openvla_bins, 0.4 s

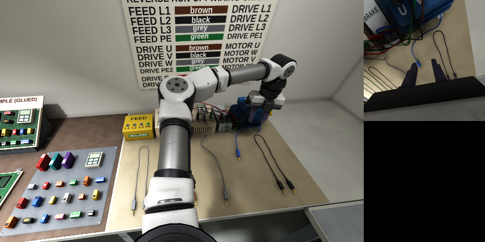R 308 -7 664, -3 74 67, 99 11 -7, 36. Base. Head -6 43. Camera 608, 0 -73 -69

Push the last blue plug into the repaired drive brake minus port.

109 167 136 79 140 151 84 128 128 128 128 128
